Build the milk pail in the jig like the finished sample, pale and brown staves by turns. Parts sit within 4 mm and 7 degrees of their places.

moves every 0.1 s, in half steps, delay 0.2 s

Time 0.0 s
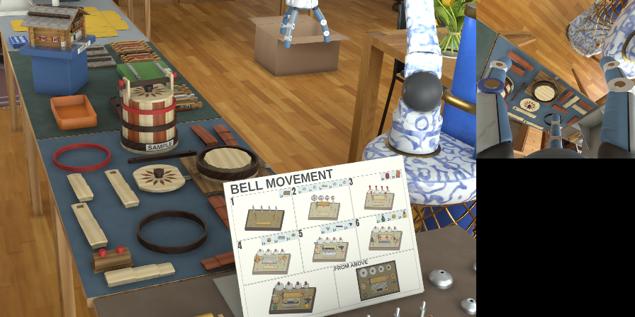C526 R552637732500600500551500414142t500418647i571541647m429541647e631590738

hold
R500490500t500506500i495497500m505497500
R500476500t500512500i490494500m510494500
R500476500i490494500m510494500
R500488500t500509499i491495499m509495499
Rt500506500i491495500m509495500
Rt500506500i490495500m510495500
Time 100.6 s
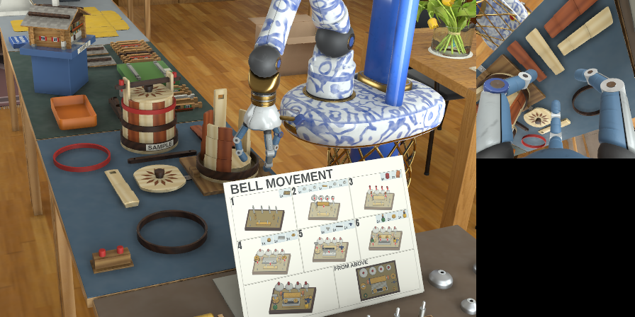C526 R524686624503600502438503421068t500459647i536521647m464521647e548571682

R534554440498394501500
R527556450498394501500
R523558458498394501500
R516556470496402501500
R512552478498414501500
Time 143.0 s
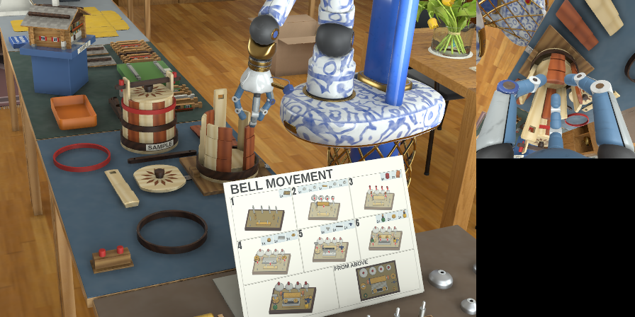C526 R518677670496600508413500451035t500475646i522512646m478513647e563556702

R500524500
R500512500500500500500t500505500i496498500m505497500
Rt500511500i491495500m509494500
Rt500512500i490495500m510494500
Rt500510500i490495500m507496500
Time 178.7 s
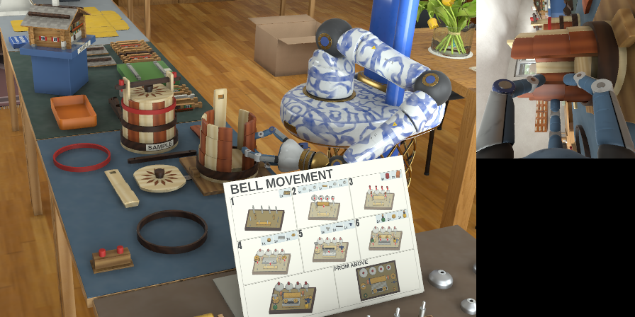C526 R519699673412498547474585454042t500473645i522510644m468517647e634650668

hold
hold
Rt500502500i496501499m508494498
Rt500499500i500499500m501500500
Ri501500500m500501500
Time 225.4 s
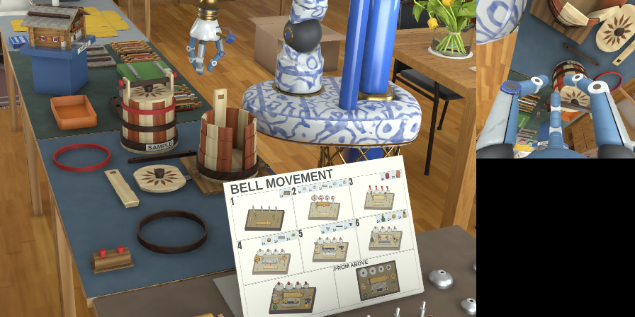C526 R482658719493600506406495466028t500478647i519511647m481511646e556553713

hold
hold
hold
R492504488500498500500t500498500i502501500m498501500
R481508472500492500500t500492500i507504500m494504500
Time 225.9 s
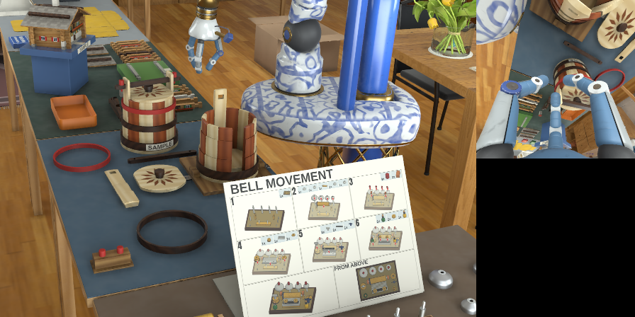C526 R481658720493600506406495467028t500478647i519511647m481511646e555553714

R467518453501478498500t500487500i511506500m489506500e455500503
R458526442501464498500t500484500i514508500m486508500e446510472
R449538426503442495500t500488500
R440550411502418493500
R434562403502404493500
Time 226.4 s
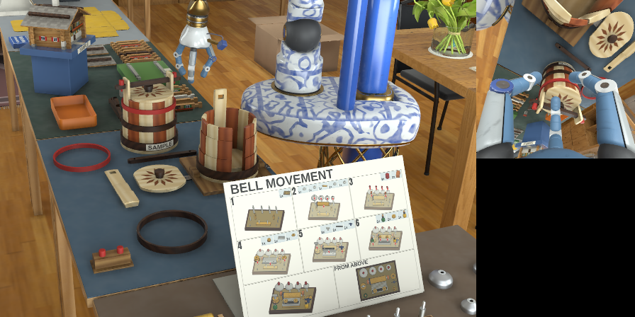C526 R474663710494600507413498450055t500464647i531518647m470517647e547554712

R428568398502398493500
R430570398500396494500e417562437
R429572396500396494500
R430574398498396494500
R431576400498396494500
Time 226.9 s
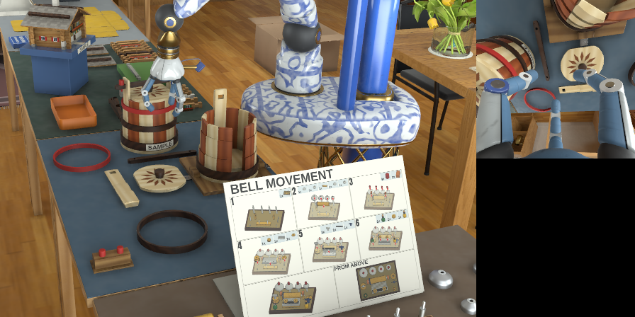C526 R457680684497600505482504402065t500460647i535520647m465520647e526566693

R429576402497398497500e418586470
R431576402497402497500e425596472
R438576410497416497500e431602477
R445574420496436499500e442602480
R457562440496460501500
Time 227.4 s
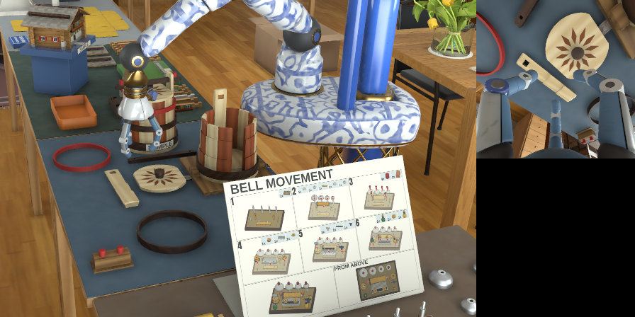C526 R439699659500600502565501424065t500460647i535520647m465520647e504588684

R473544458
R485526477499494502500
hold
hold
R500500500
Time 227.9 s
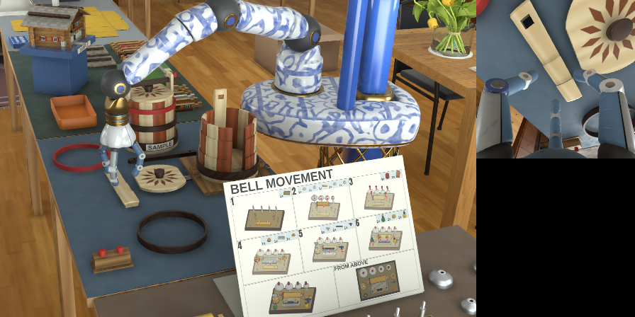C526 R431711647501600501581500442065t500460647i535520647m465520647e494608680

hold
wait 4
R499498498
hold
hold
R500502500
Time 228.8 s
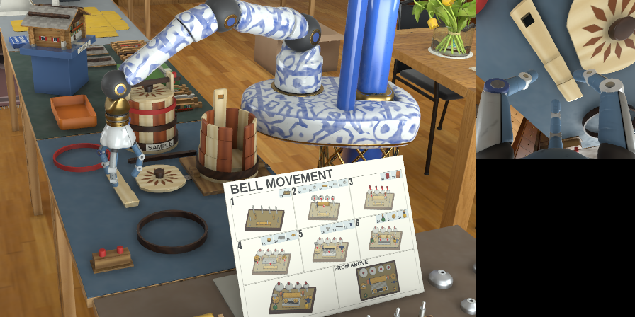C526 R431711647500600500581500442065t500460647i535520647m465520647e494609680

R500504500
R498510501
R499518502
R497526503
R497530503
R498530501
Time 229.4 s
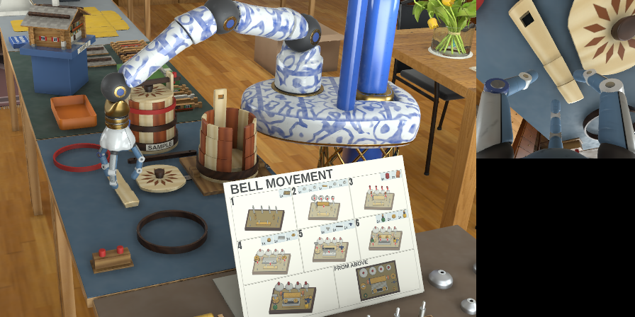C526 R431713647500600500581500442065t500460647i535520647m465520647e494610680

R498524501
R501520502
R500514500
R500508500
hold
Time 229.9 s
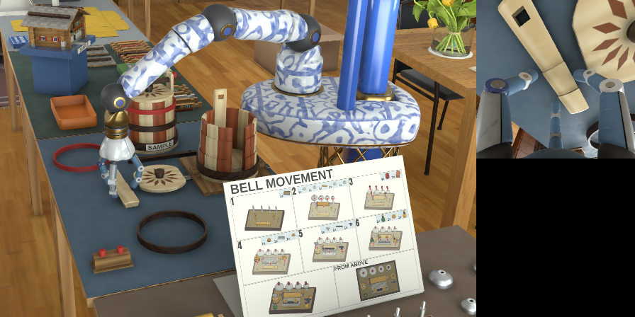C526 R431720647500600500581500442065t500460647i535520647m465520647e492615680

hold
Rt500506500i495497500m505497500
R500500500t500511500i491495500m509495500
Rt500504499i495497498m505497499
Rt500506498i490494497m509495498
